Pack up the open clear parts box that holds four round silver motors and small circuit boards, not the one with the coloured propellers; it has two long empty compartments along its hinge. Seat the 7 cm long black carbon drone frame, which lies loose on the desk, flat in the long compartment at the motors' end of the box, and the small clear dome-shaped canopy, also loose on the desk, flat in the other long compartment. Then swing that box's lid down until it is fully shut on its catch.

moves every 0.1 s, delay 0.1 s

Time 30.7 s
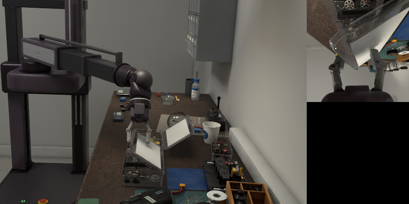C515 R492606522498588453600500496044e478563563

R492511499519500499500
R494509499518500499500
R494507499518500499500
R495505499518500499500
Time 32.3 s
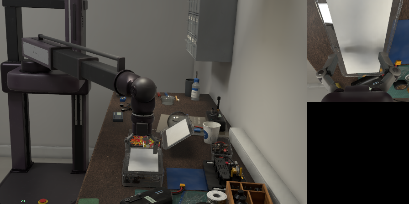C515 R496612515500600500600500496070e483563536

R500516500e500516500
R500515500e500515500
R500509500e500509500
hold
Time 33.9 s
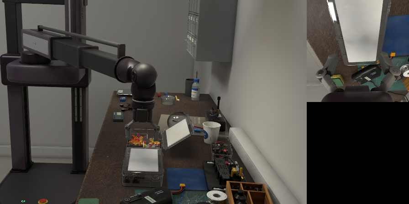C515 R496599515500600500600500496070e483550536

R500486500e500486500
hold
hold
hold
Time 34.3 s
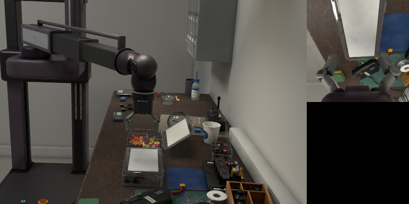C515 R496596515500600500600500496070e483547536

hold
hold
hold
hold
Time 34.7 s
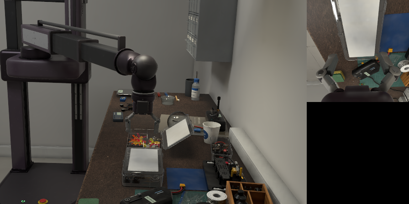C515 R496595515500600500600500496070e483547536

hold
hold
hold
hold
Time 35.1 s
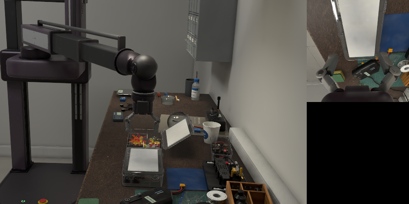C515 R496595515500600500600500496070e483547536

done
